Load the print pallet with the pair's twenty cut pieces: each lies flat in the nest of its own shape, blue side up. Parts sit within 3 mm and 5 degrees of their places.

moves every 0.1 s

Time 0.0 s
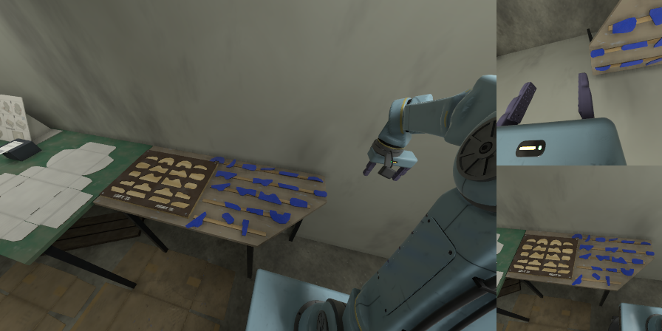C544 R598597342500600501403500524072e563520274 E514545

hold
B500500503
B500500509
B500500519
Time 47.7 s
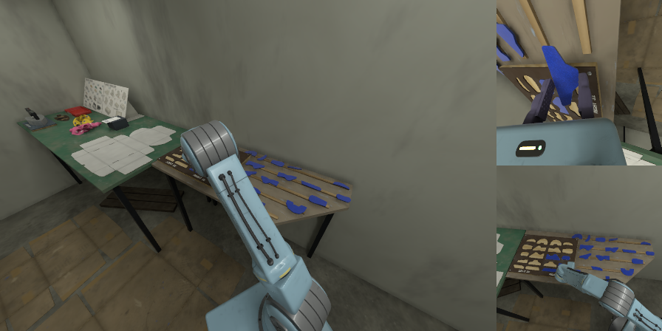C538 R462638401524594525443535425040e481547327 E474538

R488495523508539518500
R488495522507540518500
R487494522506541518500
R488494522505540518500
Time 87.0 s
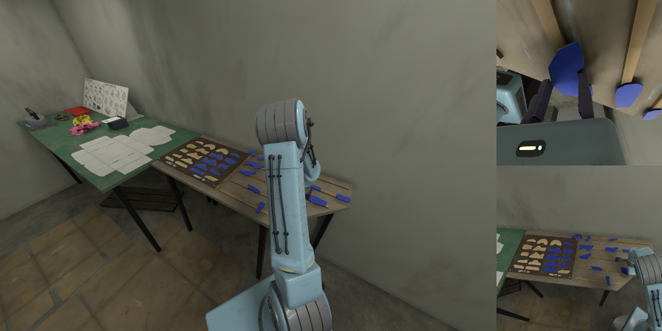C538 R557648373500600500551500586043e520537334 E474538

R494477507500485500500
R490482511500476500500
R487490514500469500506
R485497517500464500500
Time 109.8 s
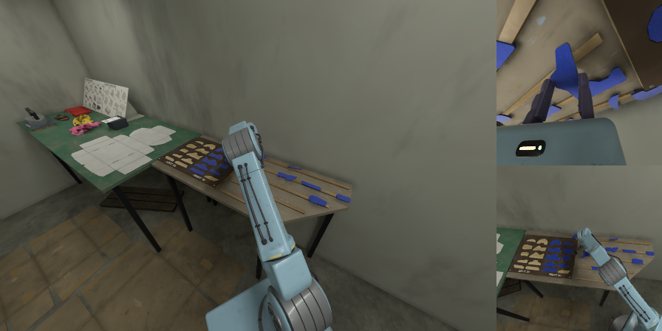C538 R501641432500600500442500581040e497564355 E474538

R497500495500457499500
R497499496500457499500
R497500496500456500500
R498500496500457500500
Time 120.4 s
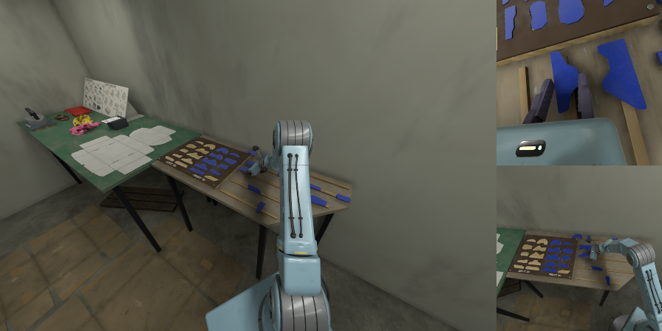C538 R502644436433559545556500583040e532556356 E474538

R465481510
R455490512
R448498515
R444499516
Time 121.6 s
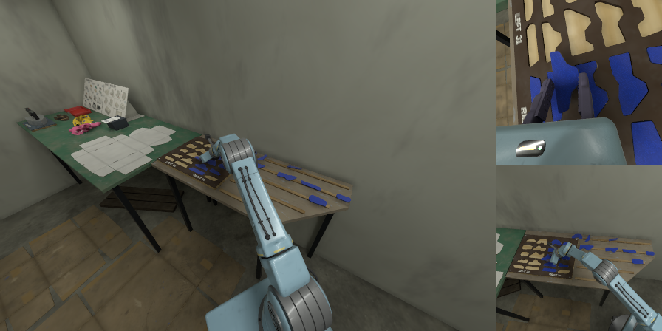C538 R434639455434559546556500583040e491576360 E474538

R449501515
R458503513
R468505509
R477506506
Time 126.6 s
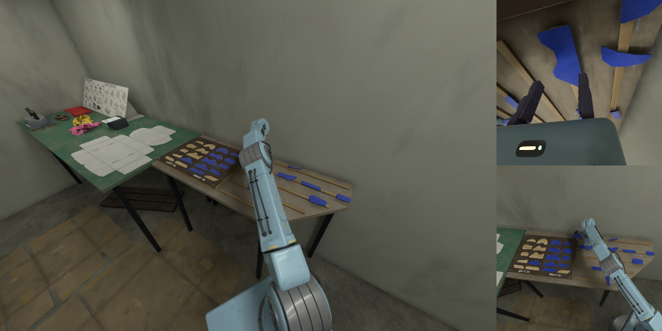C538 R516643451499600501550500587058e509584370 E474538

R503503500499500499500
R500500500
hold
R500501500
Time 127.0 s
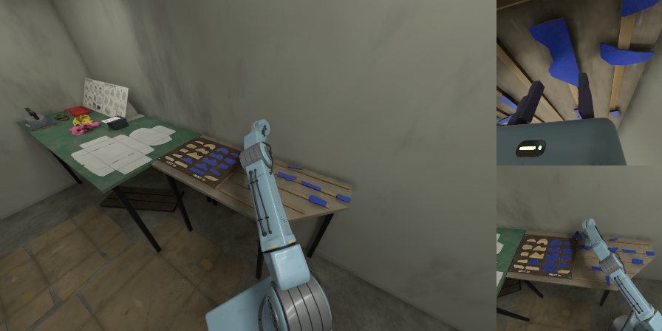C538 R517644451500600500549500587058e509585370 E474538

R500506500
R500512500
R500513500
R499510499
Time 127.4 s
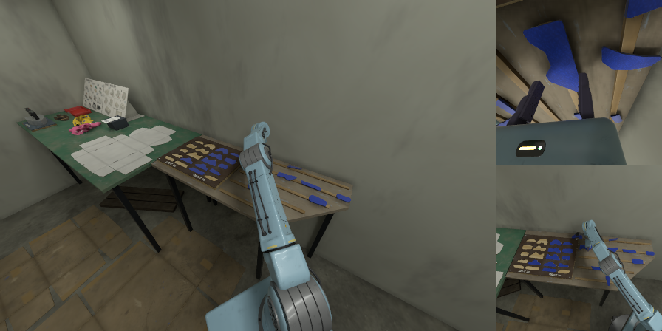C538 R517648451500600500550500587058e509586371 E474538

R499507499
R500505500
hold
hold
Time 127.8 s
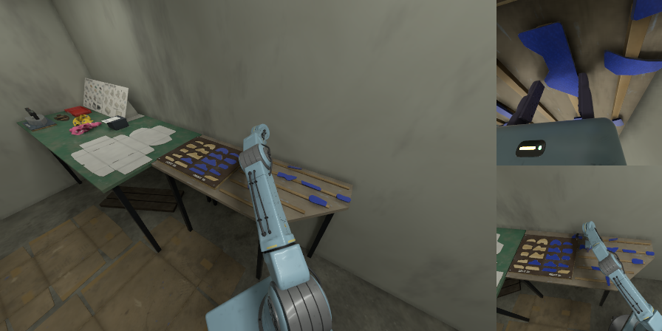C538 R517650451500600500550500587058e508587371 E474538

R500500500500500500489
R500500500
hold
hold
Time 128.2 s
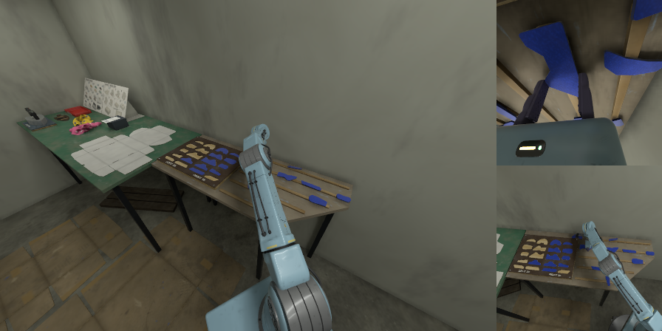C538 R517650451500600500550500587050e508587371 E474538

hold
hold
R500494500
R500487500500499500500
R499481499500493500500
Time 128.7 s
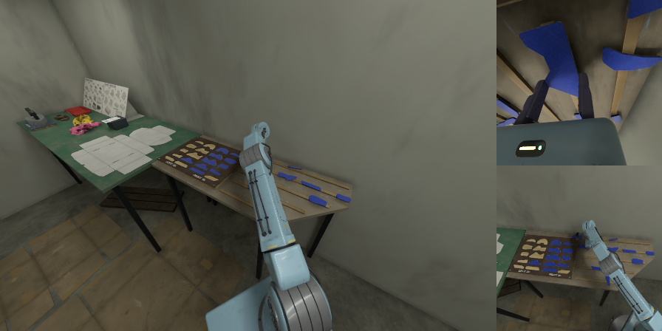C538 R517647451500600500548500588050e509586371 E474538

R498479499500486500500
R497483499500477500500
R497491498500469500500
R497497497500464500500e499494497
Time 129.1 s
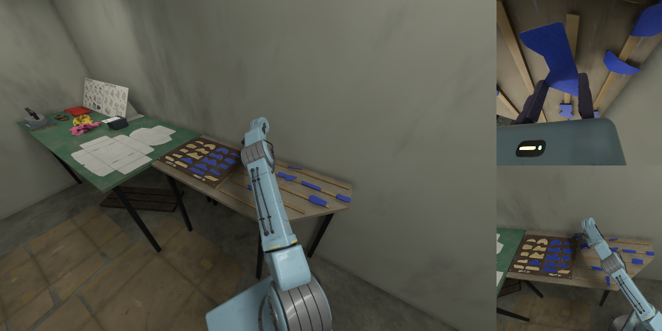C538 R516641450500600500518500598050e510582369 E474538

R496498497500462500500
R495500497500461500500
R496501497500460500500
R496500497500461500500
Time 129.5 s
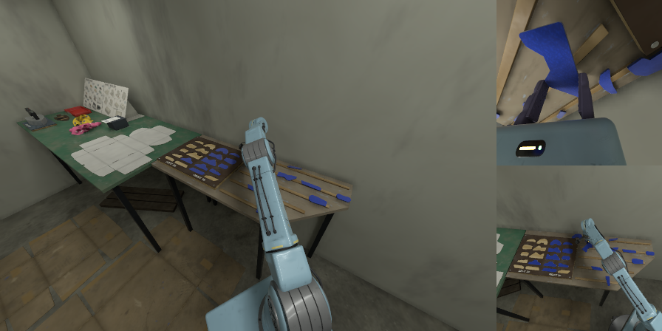C538 R514641449500600500461500592050e510579368 E474538

R496499497500461499500
R496500497500460499500
R496500497500460500500
R496500497500460500500
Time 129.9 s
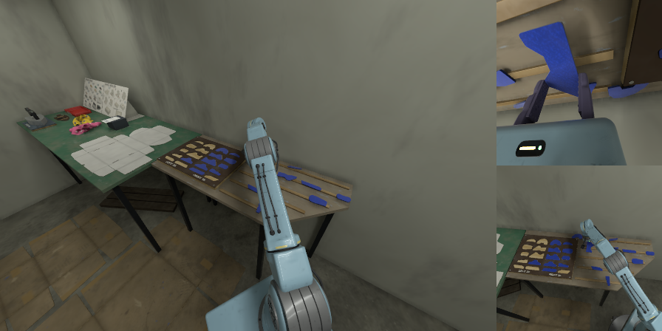C538 R513640447501600500412500547050e512576367 E474538

R496499497500461500500
R495500497500461500500
R496500497500461500500
R496500497500460499500
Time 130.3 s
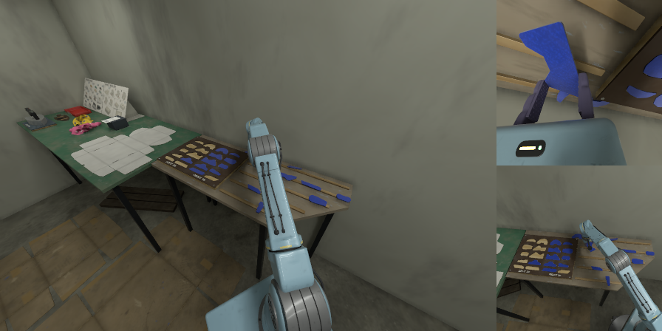C538 R511640446501600501401501489050e514574366 E474538

R496500497500460499500
R496500497499460500500
R496500497499461500500
R496504497500465500500
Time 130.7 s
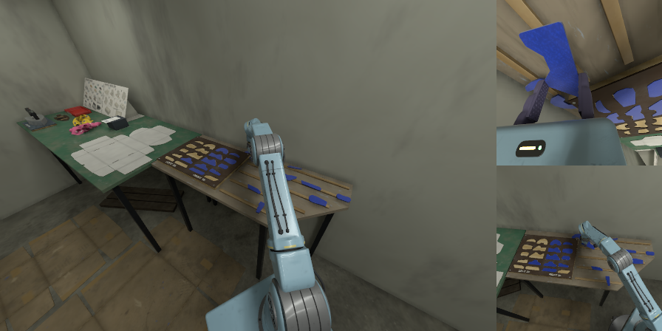C538 R509641445502600500423502436050e516572366 E474538

R496508497500470500500
R498513498500477500500
R499515499500484500500
R499510499500492500500
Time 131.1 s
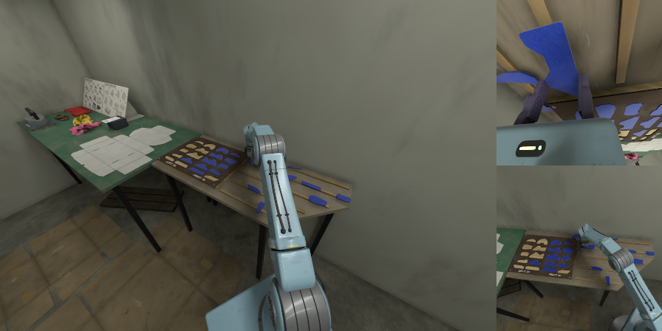C538 R508646444502600501447502415050e518573366 E474538

hold
R500500500
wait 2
R500504500
R500508500
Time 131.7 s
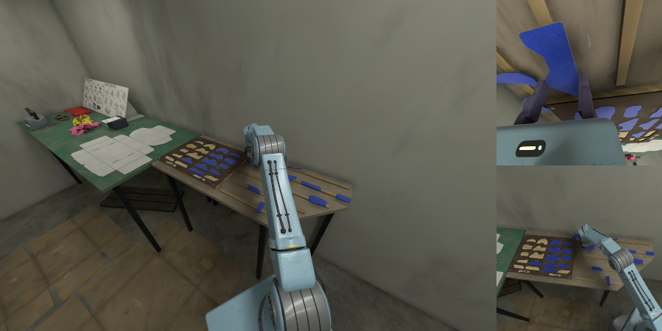C538 R508647444502600501447502415050e518573366 E474538

R500509501
R500507501501500499500
R500505500
hold
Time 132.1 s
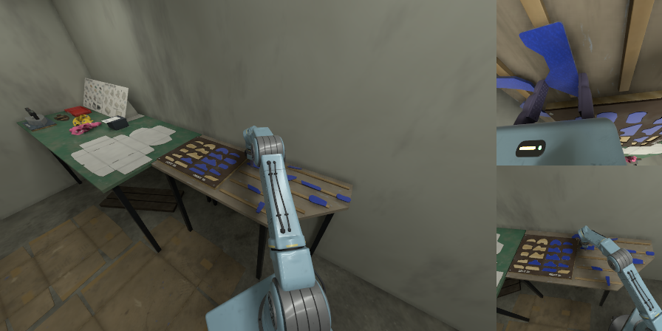C538 R508650444502600502447503415050e518574367 E474538

R500501500
R500501500500500500505
hold
hold
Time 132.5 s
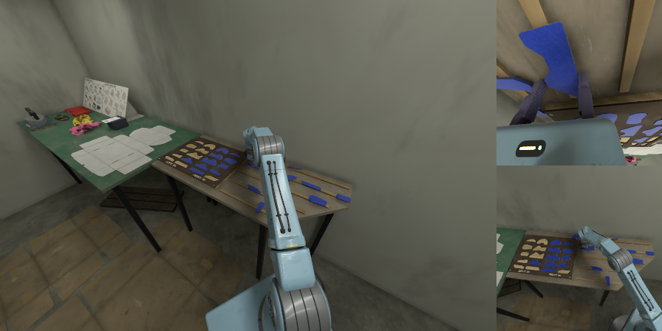C538 R508651444502600502447503415055e518574367 E474538

hold
hold
R500499500
R499498499
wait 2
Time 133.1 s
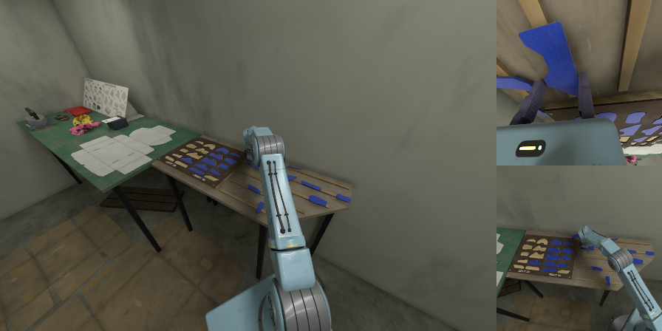C538 R508650444502600502447503415055e518574367 E474538

hold
R500495500
R501488500500501501497
R502480500501507502500
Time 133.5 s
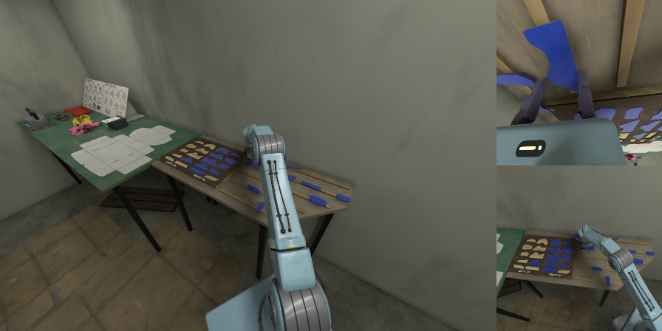C538 R508647444502600502446502416052e518573366 E474538

R503476501502515504500
R504481501504524507500
R507489501504531510500
R508492501504537513500
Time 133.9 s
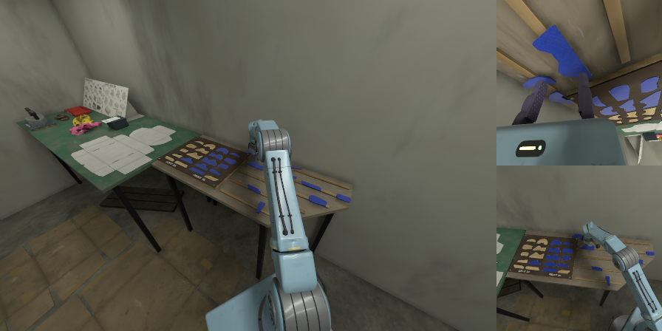C538 R510640444491599509418498443052e521566363 E474538

R508492501503540515500
R508491501501540516500
R508491501499539517500
R508492501498539518500
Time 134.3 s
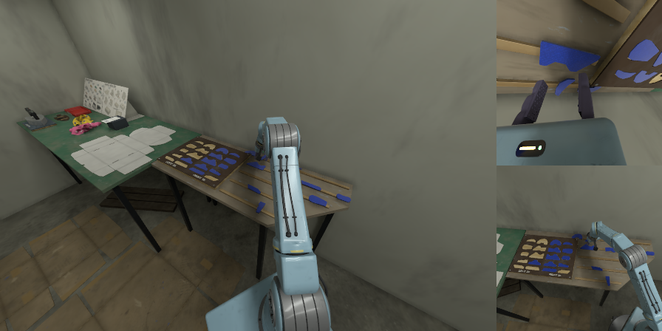C538 R513636445475595520403475499052e526560359 E474538

R508492501496538519500
R509492501494538521500
R508492501493537521500
R508494501492535522500
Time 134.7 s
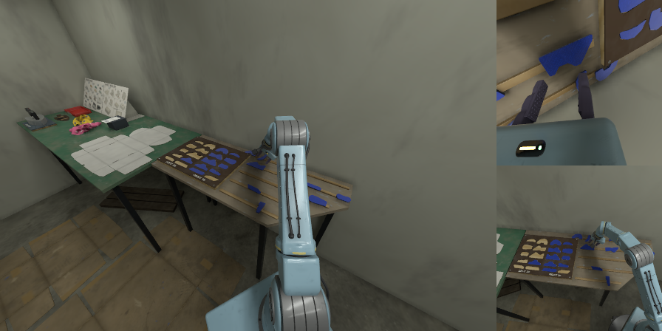C538 R517633445463588529425453546052e530556356 E474538

R508495501491534523500
R509496501489533524500
R508498501488532526500
R509502501486531527500
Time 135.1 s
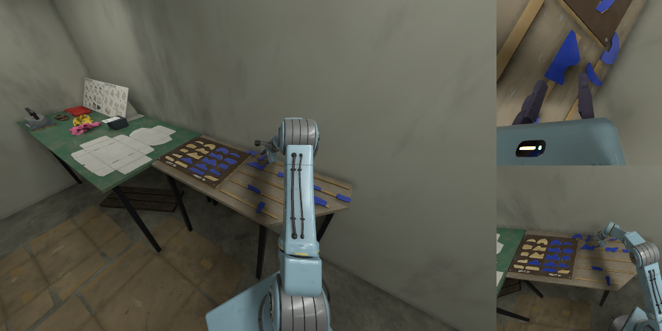C538 R521631446447575539485446583052e536555355 E474538

R509505501485530527500
R508508501484528528500
R509510501483526528500
R508513500484522526500
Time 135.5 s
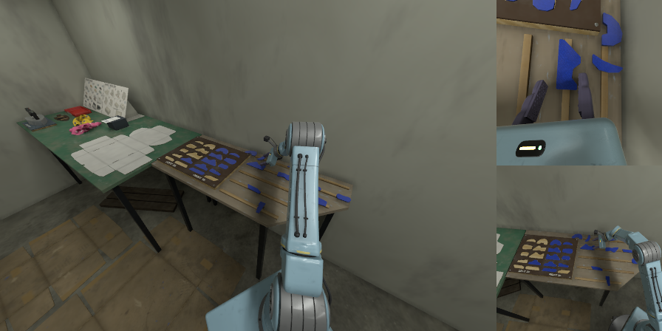C538 R524634446437563545534470589052e542558356 E474538

R507516500486519523500e509512509
R505518500489514518500
R503517500492509512500
R502510500496504506500
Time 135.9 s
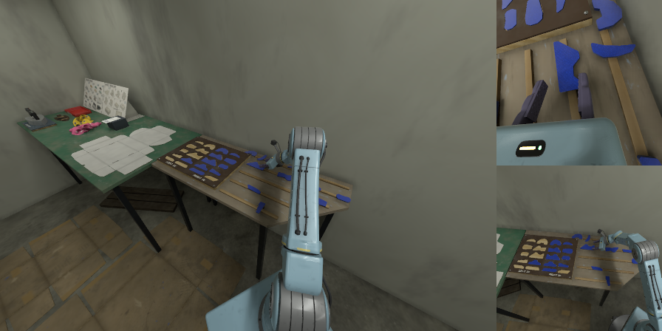C538 R526642446431553550558499581052e545563360 E474538

hold
R500500500
hold
R500501500
R500507500
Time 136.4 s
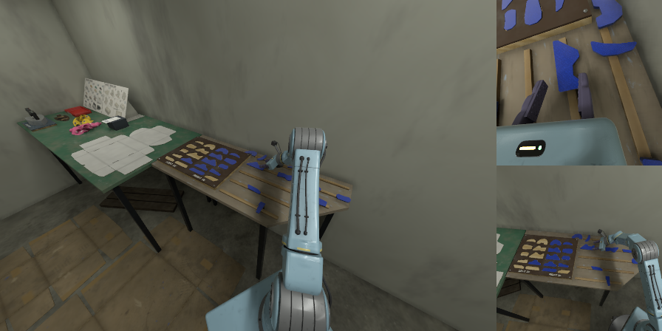C538 R526643446431553550558499581052e546564361 E474538

R500512500
R500513500
R500511499
R500507500
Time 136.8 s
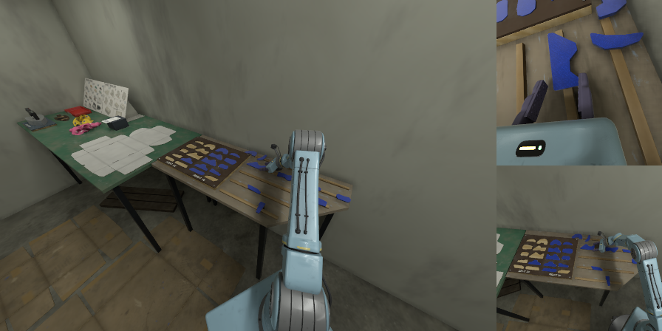C538 R526648446431553549558499581052e546567362 E474538

R500504500
hold
R500501500
R500500500500500500490
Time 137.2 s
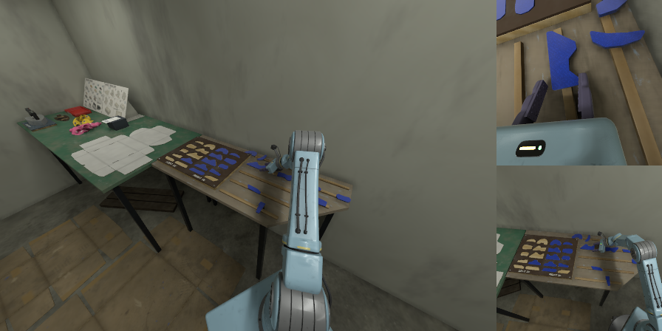C538 R526649446431553550558499581052e546567363 E474538

hold
hold
hold
hold
hold
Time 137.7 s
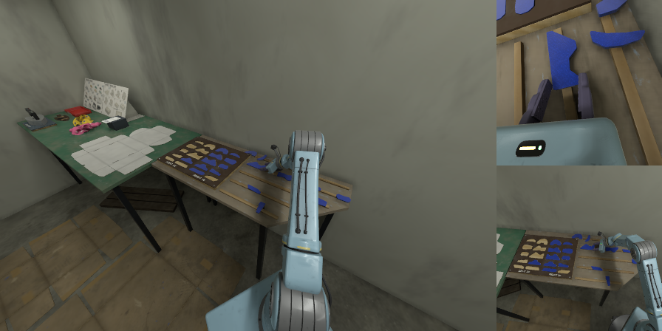C538 R526649446431553550558499581044e546567363 E474538

R500494500500500500497
R498488501
R489481503
R477478506
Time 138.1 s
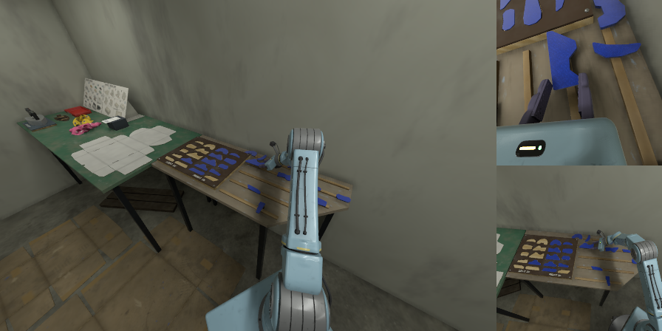C538 R523643447431553550558499581044e545565361 E474538

R463484508
R453492511
R445497514
R440498515
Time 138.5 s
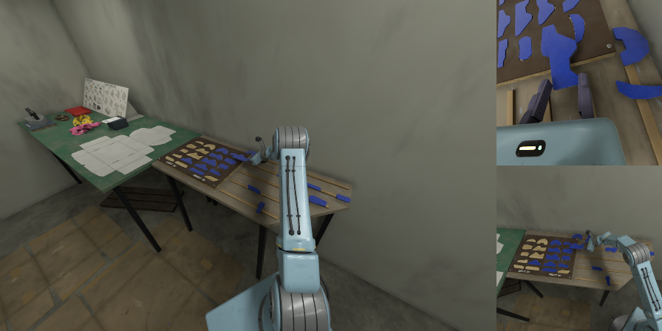C538 R502639452431553549558499582044e533563362 E474538

R439500514500501500500
R438500514
R438500515
R439499515500500501500
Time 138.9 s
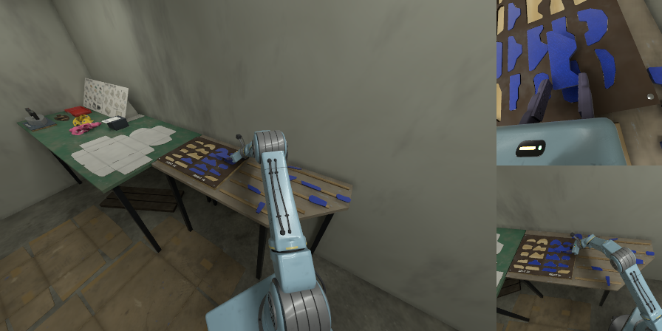C538 R478639457431553550559500581044e518568364 E474538

R439500515
R439500515
R439500515
R440499515
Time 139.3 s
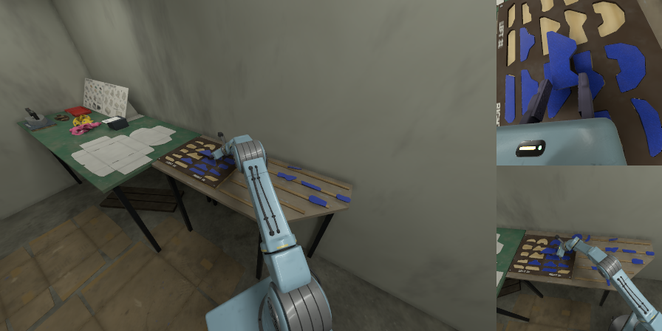C538 R448639464431553550558500581044e503579366 E474538

R445501513
R453503512
R465504509
R477505506
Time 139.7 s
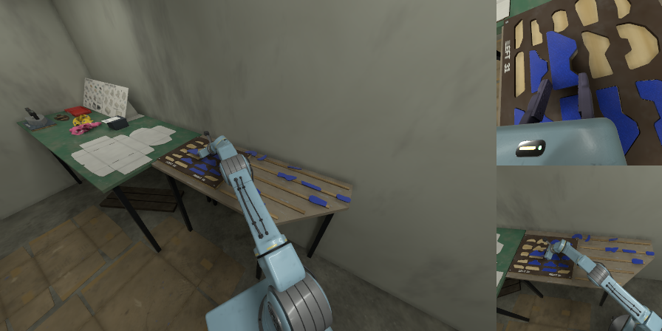C538 R430640468431553550559500581044e490595367 E474538

R489502503
hold
hold
R501500501
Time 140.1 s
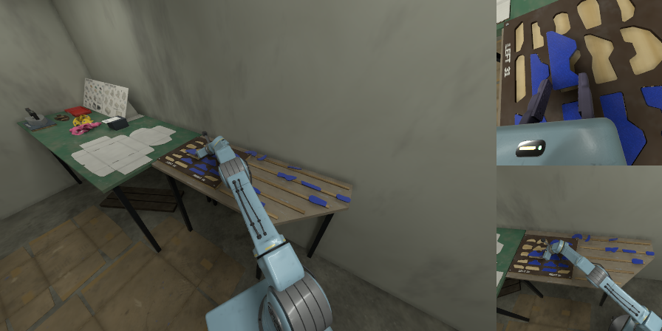C538 R428640469431552550559500581044e489598368 E474538

hold
hold
R500505500
R500510500
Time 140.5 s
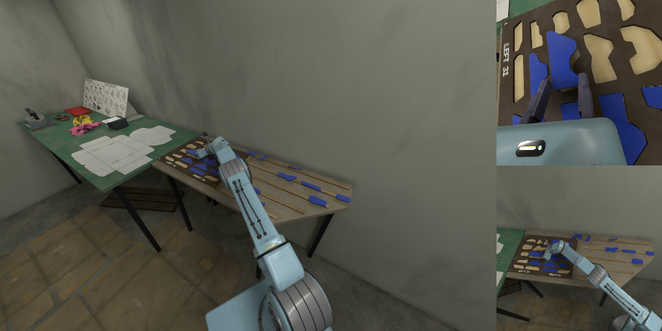C538 R428642469431552550559500581044e489599368 E474538

R500511500
R500508500
R500507500
R500506500
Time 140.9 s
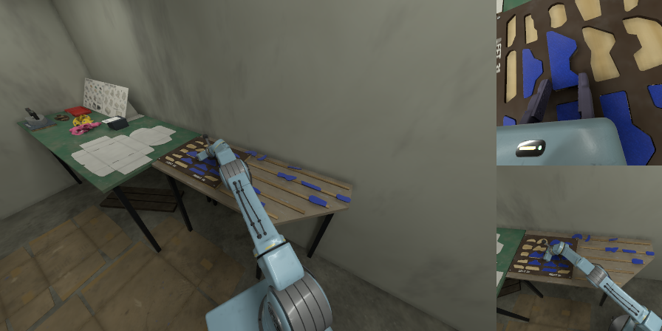C538 R428645469431552550559500581044e489601368 E474538

R500504500
hold
hold
hold
R500500500500500500505
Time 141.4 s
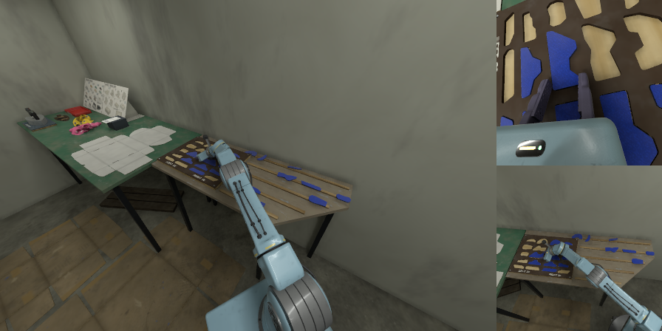C538 R428646469431552550559500581044e489602368 E474538

hold
hold
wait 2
R501499501
hold
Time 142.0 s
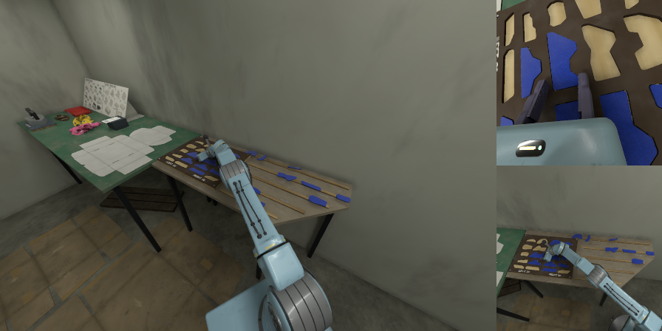C538 R428646469431552550559500581049e489602369 E474538

hold
hold
R500494501
R502488500500500499521
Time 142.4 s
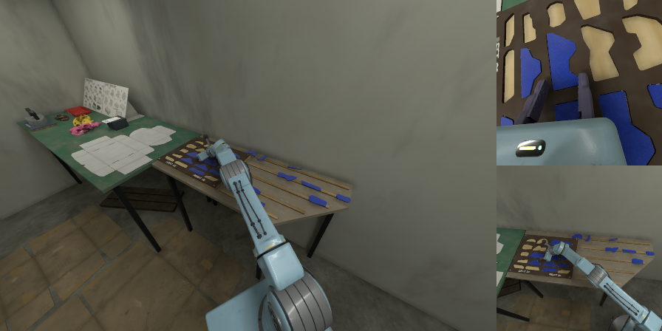C538 R428645470431552550559500581049e489602369 E474538

R510483498501499496500
R522482497502498491500
R537483495503496486500
R547486492504494482500
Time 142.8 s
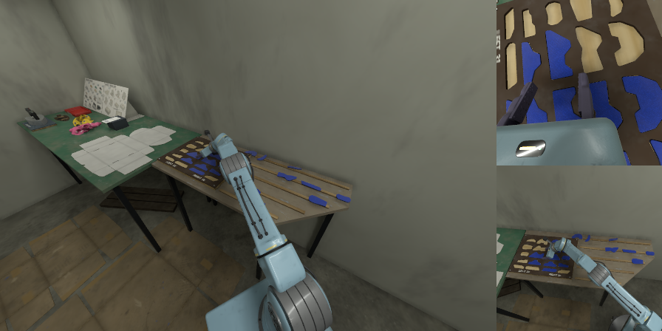C538 R438638468436559549555491583070e491590366 E474538

R555488491504493479500
R560491491503492477500
R562493491502491476500
R562495491502490477500
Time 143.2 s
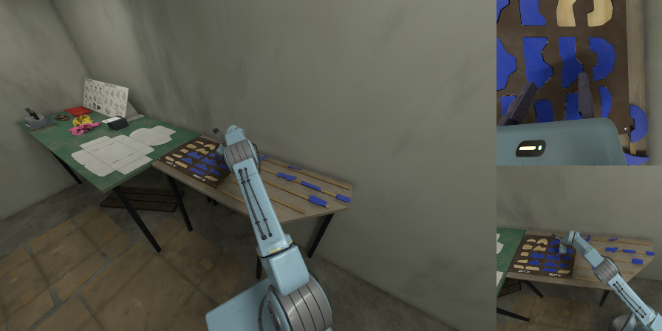C538 R463633464453575547538470587070e497576362 E474538

R561496490501489477500
R563497490500489476500
R562499490499489477500
R562501491499489478500
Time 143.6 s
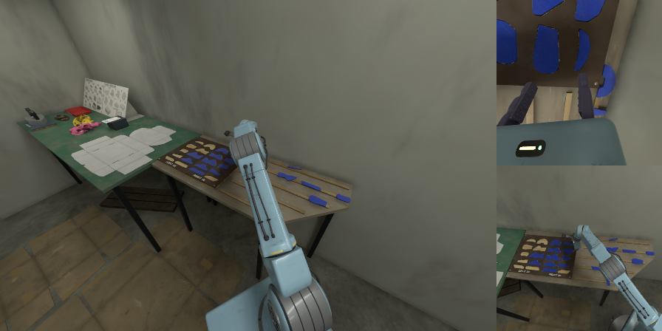C538 R486632461470586542515460591070e502568360 E474538

R563503491498488477500
R562504490497488477500
R561505490496488478500
R563505490495488478500
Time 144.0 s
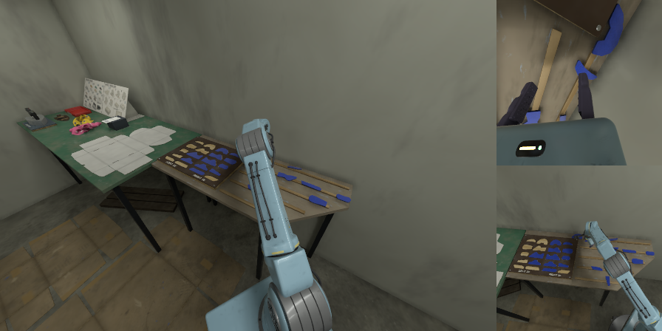C538 R513633457493593537485463592070e508566360 E474538

R563507490494487479500
R562508491494487479500e509505505
R563509491493487479500
R561510490492488479500
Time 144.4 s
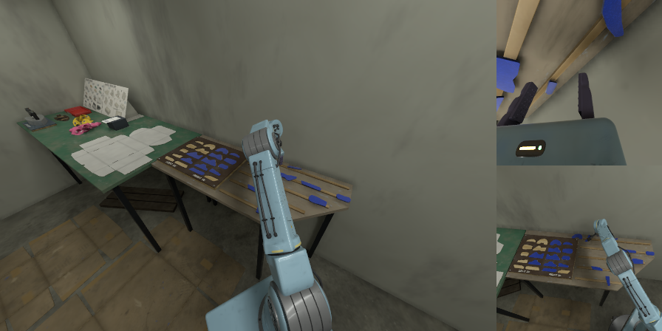C538 R543636452519594529455482588070e512567362 E474538

R556513491492489482500
R547515492493491485500
R536516494494493488500
R524515496496495492500
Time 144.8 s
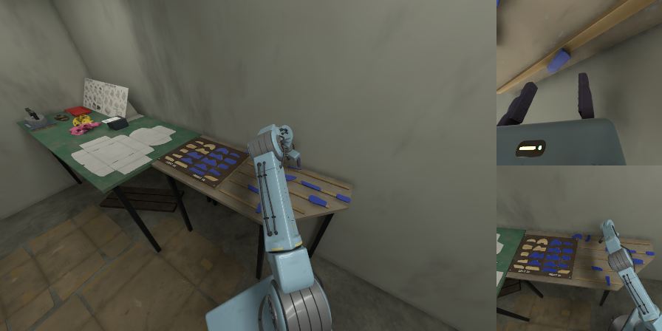C538 R564642449537590523442503581070e516571365 E474538

R512509498498498496500
hold
R499500500500500499500
hold
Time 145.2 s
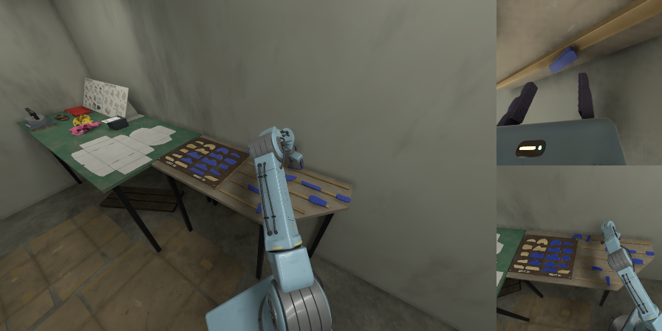C538 R567645448540589522440507580070e517573366 E474538

R500501500
R501506501
R501512501
R500513501
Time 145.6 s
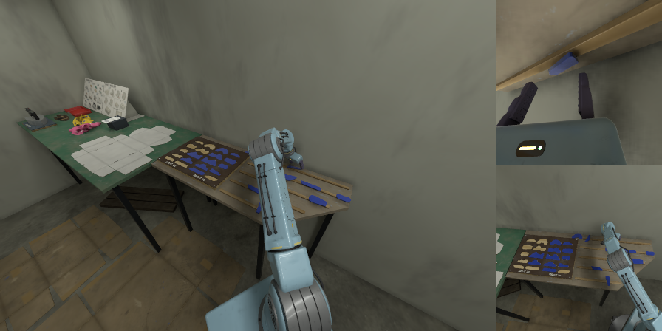C538 R567646448540589522440507580070e517574367 E474538

R500510500
R500507500
R500504499500501501500
R498500495499503503500
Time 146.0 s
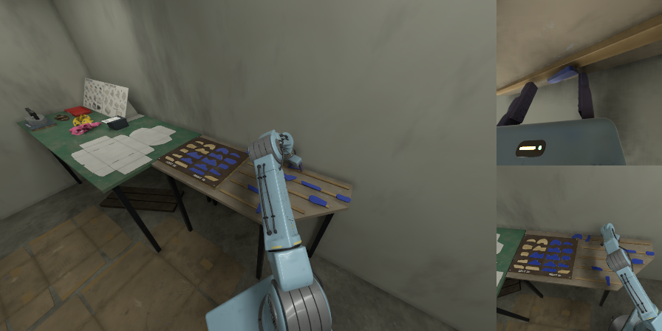C538 R567650449540589522440507580070e517576368 E474538

R496498491498506505500
R495498490498507507500
R495499490498507507500
R496500490499507507500
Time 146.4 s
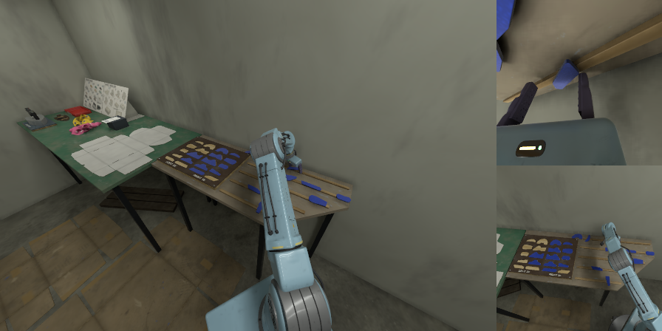C538 R565650444533593516448504585070e518573367 E474538

R497500491499507507500
R498500491498507508500
R498500492499507507500
R499500495500504504500
